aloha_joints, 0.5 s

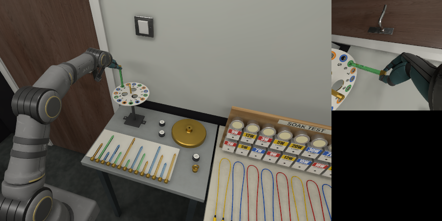R joints -6 36 -1 67 9 20 -69, 714 60 317, 58 -43 -69, 61 79 2, 2, tips 13 28 104, 13 52 105, 4 34 54. Torso joints 579. Base. Camera -36 -402 847, 69 21 -69, 30 -95 1
[-0.109, 0.624, -0.009, 1.176, 0.149, 0.352, -1.198, 0.02, 0.013, 0.028, 0.104, 0.013, 0.052, 0.105, 0.004, 0.034, 0.054, 0.579, 0.000, 0.000, 0.000]

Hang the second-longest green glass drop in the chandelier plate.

[-0.053, 0.728, 0.075, 1.326, 0.150, 0.097, -1.250, 0.00, 0.016, 0.056, 0.091, 0.018, 0.024, 0.091, 0.004, 0.034, 0.054, 0.579, 0.000, 0.000, 0.000]
